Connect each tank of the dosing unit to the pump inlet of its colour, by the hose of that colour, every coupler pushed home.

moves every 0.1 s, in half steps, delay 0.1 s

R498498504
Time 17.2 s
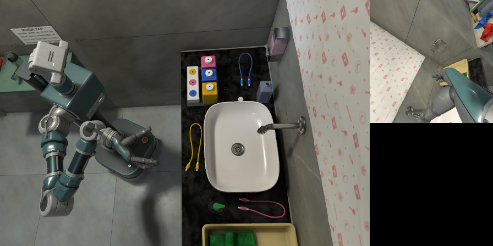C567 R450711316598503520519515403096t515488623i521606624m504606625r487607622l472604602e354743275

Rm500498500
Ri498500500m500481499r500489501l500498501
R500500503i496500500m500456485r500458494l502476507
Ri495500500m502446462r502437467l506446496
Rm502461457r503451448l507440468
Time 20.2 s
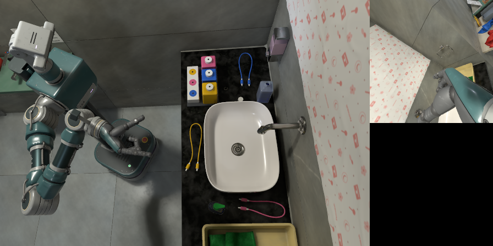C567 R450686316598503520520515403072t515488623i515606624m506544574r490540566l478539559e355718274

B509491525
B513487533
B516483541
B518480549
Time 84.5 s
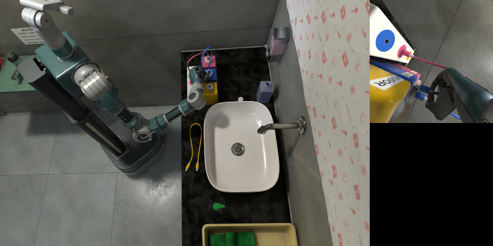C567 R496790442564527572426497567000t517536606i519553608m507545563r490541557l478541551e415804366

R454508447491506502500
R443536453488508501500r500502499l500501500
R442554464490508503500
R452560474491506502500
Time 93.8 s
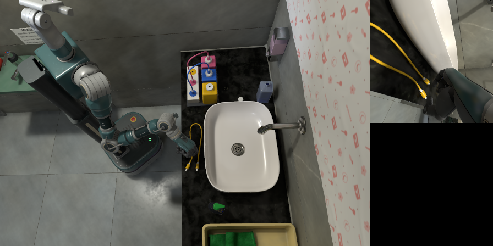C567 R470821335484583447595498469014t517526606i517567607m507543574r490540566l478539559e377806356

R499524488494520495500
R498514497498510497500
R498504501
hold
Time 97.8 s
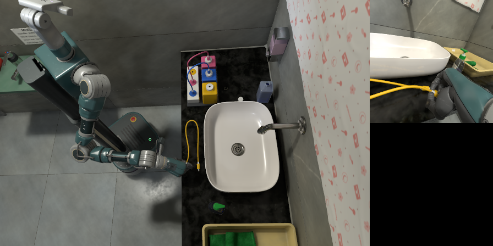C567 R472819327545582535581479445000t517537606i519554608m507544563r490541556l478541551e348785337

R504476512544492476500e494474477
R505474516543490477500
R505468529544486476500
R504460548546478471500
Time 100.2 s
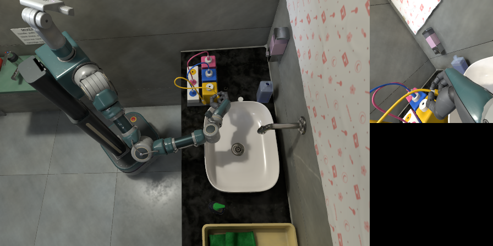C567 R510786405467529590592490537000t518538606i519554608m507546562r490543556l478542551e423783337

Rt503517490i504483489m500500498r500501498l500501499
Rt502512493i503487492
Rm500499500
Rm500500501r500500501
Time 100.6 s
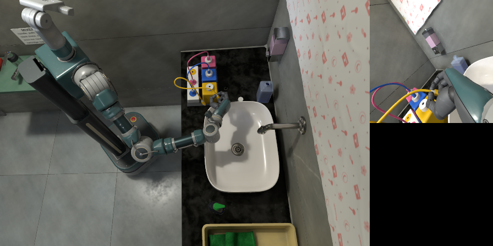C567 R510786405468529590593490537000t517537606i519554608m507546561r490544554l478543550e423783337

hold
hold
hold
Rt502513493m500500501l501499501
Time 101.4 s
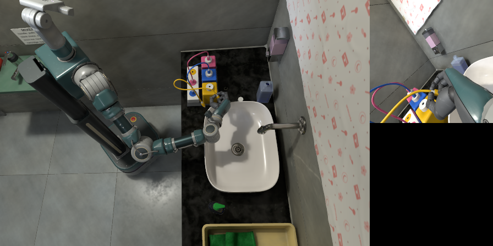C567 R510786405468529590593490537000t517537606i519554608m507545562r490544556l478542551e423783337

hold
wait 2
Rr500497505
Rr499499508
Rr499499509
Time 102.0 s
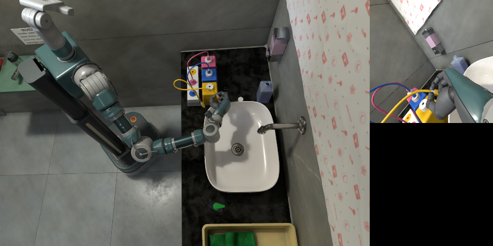C567 R510786405468529590593490537000t517537606i519554608m507545562r490543557l478542551e423783337

Rr500500510
Rr500501510
Rr500502510
Rr499503510
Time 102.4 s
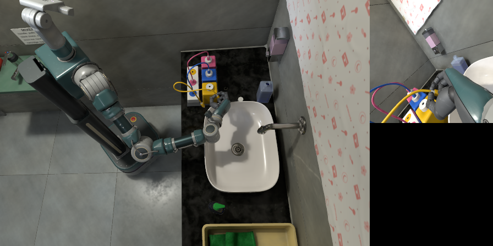C567 R510786405468529590593490537000t517537606i519554608m507545563r490542571l478542551e423783337

Rr499504510
Rr499505510
hold
hold
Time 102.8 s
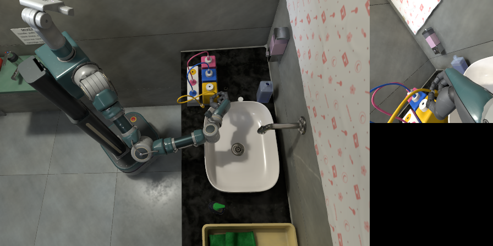C567 R510786405468529590593490537000t517537606i519554608m507545563r489546583l479542551e423783337

Rr500505508
Rr500503507
Rr500500505
Rr500495503
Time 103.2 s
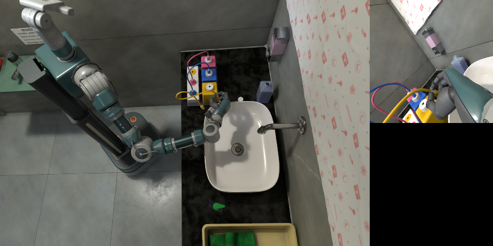C567 R510786405468529590593490537000t517537606i519554608m507545563r488551592l479542551e423783337

Rr501492501
Rr501492501
Rr501495502
hold
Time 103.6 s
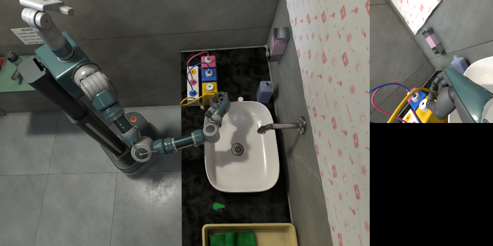C567 R510786405468529590593490537000t517537606i519554608m507545562r489542594l479542551e423783337

hold
Rr499509509
Rr498512510
Rr499513510
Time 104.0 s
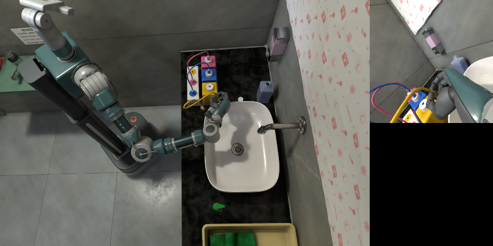C567 R510786405468529590593490537000t517537606i519554608m507545563r489546601l479542551e423783337

Rr499510508
Rr499506506
Rr499501504
Rr500496503
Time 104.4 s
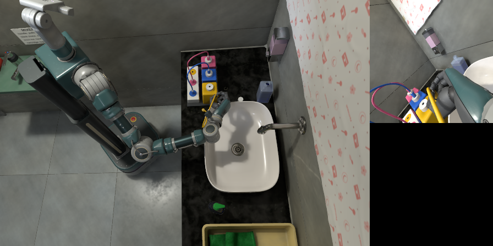C567 R510786405468529590593490537000t516537606i519554609m507545563r488555609l479542551e423783337

hold
hold
hold
hold
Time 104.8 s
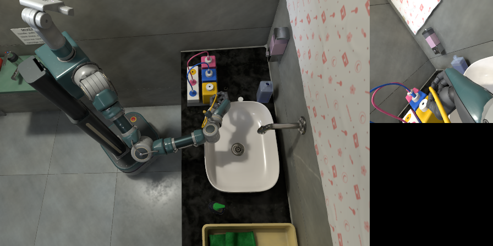C567 R510786405468529590593490537000t516537606i519554609m507545563r488552611l479542551e423783337

hold
hold
hold
hold
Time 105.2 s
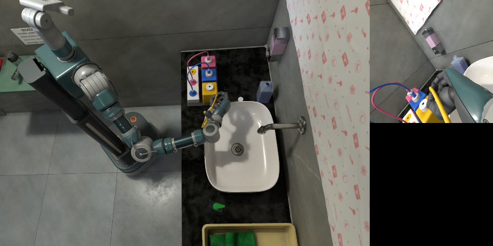C567 R510786405468529590593490537000t516537606i519554609m507545563r488552611l479542551e423783337

hold
hold
R492496516490490500500
R488496530482478499500
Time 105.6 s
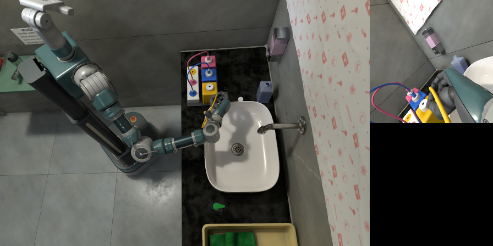C567 R509786406465531589592491539000t516537606i519554609m507545563r488552611l479542551e424782337

R485494539476470498500
R483498544472468499500
R480500546469466499500
R480504546470466498500
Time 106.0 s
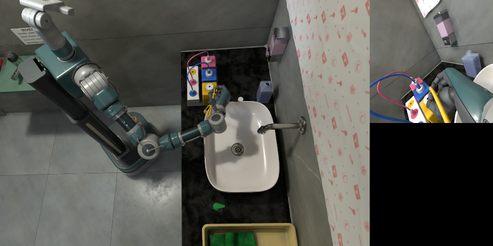C567 R506787414447547571580500560000t516537606i519554609m507545563r488552611l479542551e435773339

R482506545472468499500
R482508542472470499500
R482508539476472498500
R485508532480476498500
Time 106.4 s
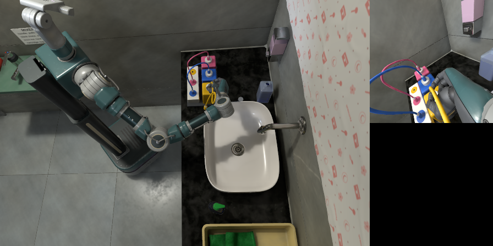C567 R502789422434558547565513575000t516537606i519554609m507545563r488552611l479542551e445768346

R488506524486484498500
R491504515490490500500
hold
hold
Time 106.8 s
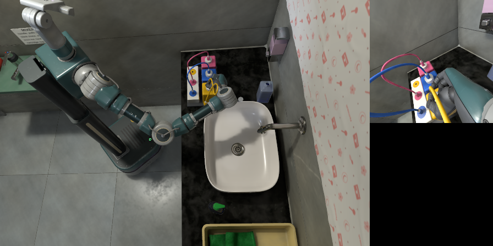C567 R501790425430561537558519579000t516537606i519554609m507545563r488552611l479542551e448767350

R496498501499500498500
hold
hold
hold
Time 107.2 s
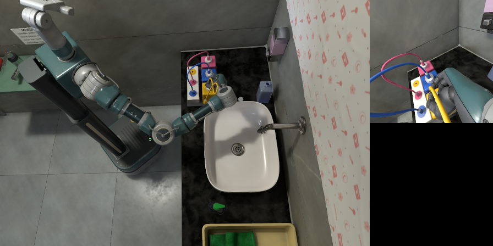C567 R500791425430562536558519579000t516537606i519554609m507545563r488551611l479542551e448767350

hold
hold
hold
hold
R500500500
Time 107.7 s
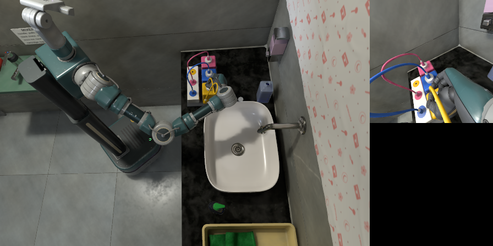C567 R500790425430562536558519579000t516537606i519554609m507545563r488551611l479542551e448767350

R504502499
R503504500
R500506500
R498506501
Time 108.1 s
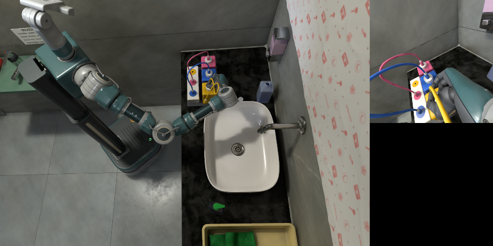C567 R501791425430562536558519579000t516537606i519554609m507545563r488551611l479542551e449767351

R497506500
hold
hold
hold
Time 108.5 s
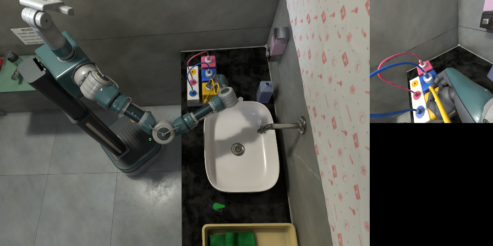C567 R501792425430562536558519579000t516537606i519554609m507545563r488550610l479542551e449768352

R496504498501504502500t502504498i501494496m500498511r502488476l500497508
R495506497503508500500t502511495i502489493m500498508r502490456l500498506
R494506495507518499500t503517490i504483488m500500503l500500502
R494506495510526500500t504522486i505479483m500500497l500501498
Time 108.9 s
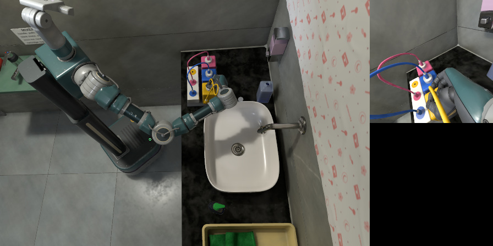C567 R501792425431561539560518578000t516537605i519553608m507543570r490538584l479539556e448768350

R495504497513530500500t504524484i504477481r500501496e463508456
R498504497514532502500t505525483i506477480m500500497r500500497l500501498
R498504497514534502500m500500497r500500497l500501498
R496504498514536502500m500500497r500500497l500501498
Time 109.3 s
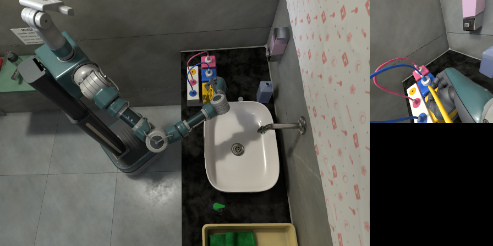C567 R501792425442556560576511563000t517537605i519553608m507544566r490540565l478541554e438770340

R497504500516536500500m500501498r500500497l500501498
R497504500514536499500
R497504500513534500500i506477481m500501498r500500497l500500499
R497504500513532500500
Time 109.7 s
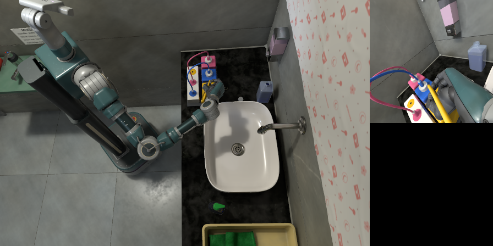C567 R502792425460549577590506543000t517537605i519553608m507545564r490540562l478542551e428774333

R497504500513526500500r500500497
R497504500510520500500
R498504501506512501500r500501497
hold
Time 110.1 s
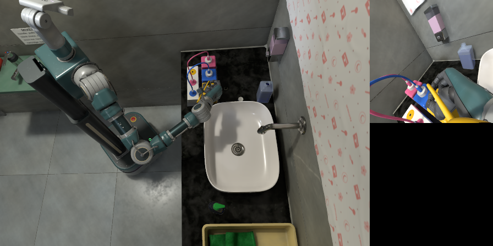C567 R502792425474542587596503528000t517537605i519553608m507545562r490540559l478542551e422777331

hold
Rr500501499
hold
hold
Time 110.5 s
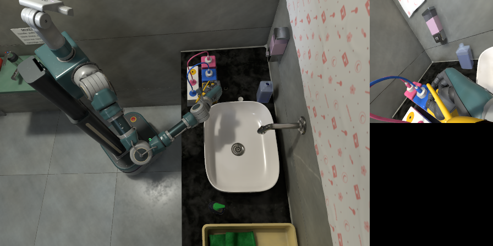C567 R502792425474542587596503527000t517537605i519553608m507545562r490541557l478542551e422777331

Rr499501499
hold
hold
hold
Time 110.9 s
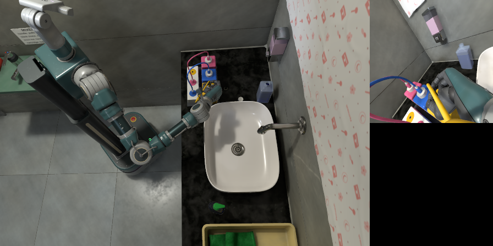C567 R502792425474542587596503527000t517537605i519553608m507545562r490542556l478542551e422777331

hold
R497514502e498502501
R497524502
R498534501
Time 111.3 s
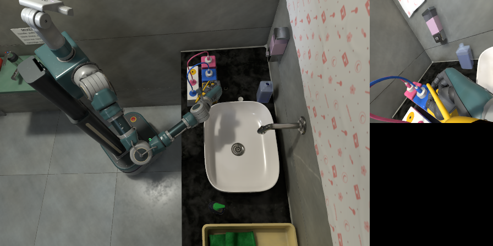C567 R502792425475542587596503527000t517537605i519553608m507545562r489542556l478542551e422777331

R498536501
R497540502
R497542502
R497542502
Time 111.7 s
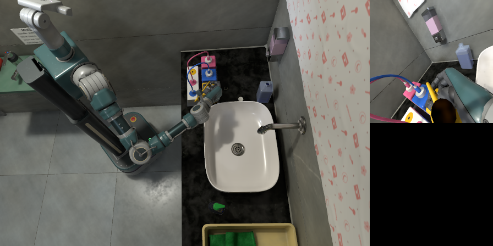C567 R503794425475542588596502526000t518537604i519553607m507545562r489542556l478542551e422778333

hold
hold
hold
hold
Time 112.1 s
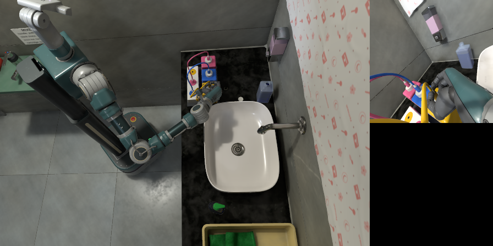C567 R502795426475542587596502527000t518537604i519552607m507545562r489542556l478542551e422779333

hold
hold
hold
hold
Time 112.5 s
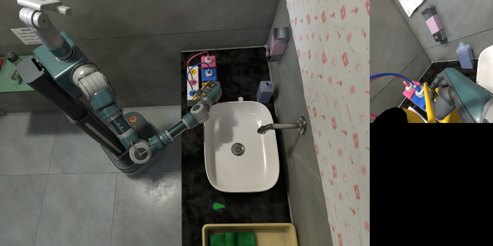C567 R502795426475542587596502527000t518537604i519552607m507545562r489542556l478542551e422779333

hold
R497522500t503523486i505479484r500501500
R498508501t502521488i504480486
R500502503t502520489i504482487
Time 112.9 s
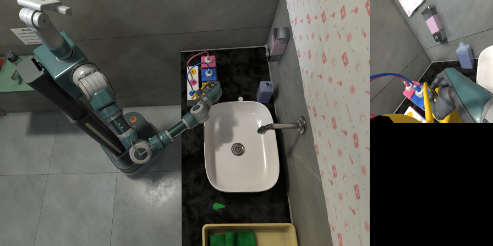C567 R502795426475542587596502527000t518537604i519553607m507545562r490543556l478542551e422778332

R500498503t502519490i504482488
R500498503t502518490i504483488
hold
Rt502518490i504484488
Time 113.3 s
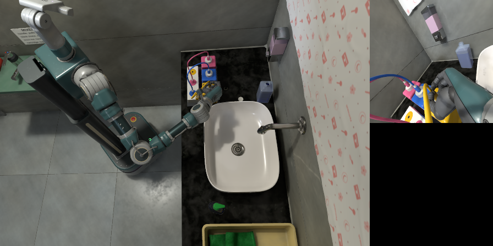C567 R503794426474542587596503527000t518537605i519553608m507545562r490543556l478542551e422777332

Rt502517491i504484489
hold
Rt501511494i502491493m500499503r500499502l500499501
Rt500500499i500504498m500498507r500498506l500499502
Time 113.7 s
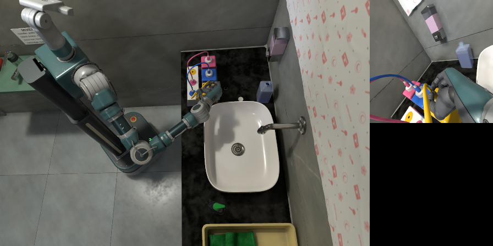C567 R503794426474542587596503527000t518537605i519553608m507545562r490543556l478542551e422777332

Rt499491502i498513500m500499507l501498507
Rt500489503i498514500m499500506r500499507
Rt500489503m499501506
Rt500496500m500500504r500499503l500500502
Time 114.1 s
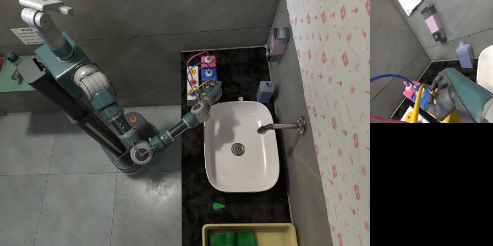C567 R503794426474542587596503527012t517527608i518566608m506543571r490540564l478539558e423777332

Rt500500499r500500501
hold
Rt500501499i500499500
R498496497
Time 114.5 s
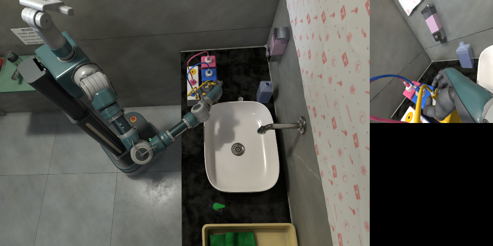C567 R503794426474542587596503527015t517526607i517568608m506543574r490540566l478539559e423777332

R504488482500498497500
R510482461498496491500
R512484440494492479500
R507488431490490467500
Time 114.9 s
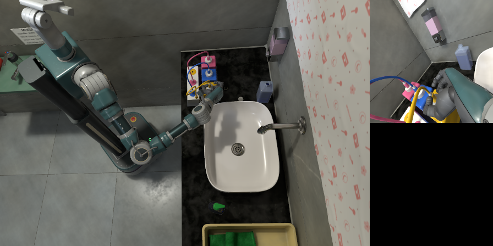C567 R505792421474544586596500529014t517526606i517567608m506543574r490540566l478539559e421777331

R492498435488488456500
R478506446486486450500
R467516457484486447500
R462520464483488445500
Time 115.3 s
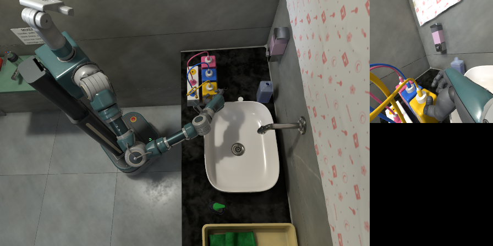C567 R503793407484558579588473538014t517526606i517567608m506543574r490540566l478539559e412783331

R458522469481488446500e442532504
R459522474481490446500e444530506
R460524478481490446500e444530513
R460526481481490446500
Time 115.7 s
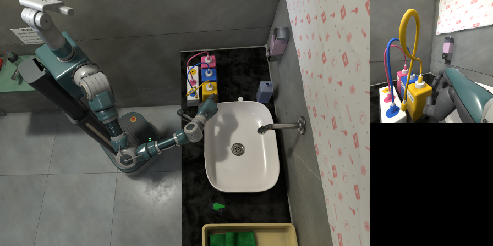C567 R496798400504571570569447550014t517526606i517567608m506543574r490540566l478539559e400790333

R462526484479490448500
R466526489479490448500
R468520495479488448500
R470516501479490448500
